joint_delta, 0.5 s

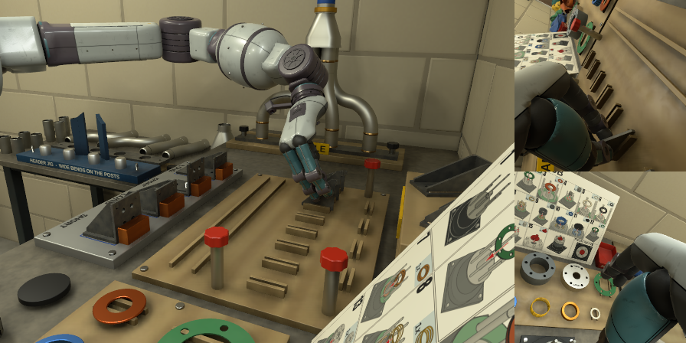R joints 137 34 -72 100 71 -97 62, 774 -60 322, 0 0 -100, 100 -1 0, 119, tips 21 -14 152, 30 130 154, 6 130 155. L joints -39 104 66 82 132 -45 -91, 805 565 43, 47 10 -88, -33 94 -7, 0, tips 22 -47 154, 30 -67 155, 6 -67 155. Torso joints 322. Base. Camera 1164 32 295, -66 68 -33, 71 70 2

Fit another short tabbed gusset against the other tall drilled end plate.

L518500501500491484515500t502475490i499514493m500509496 B500500500
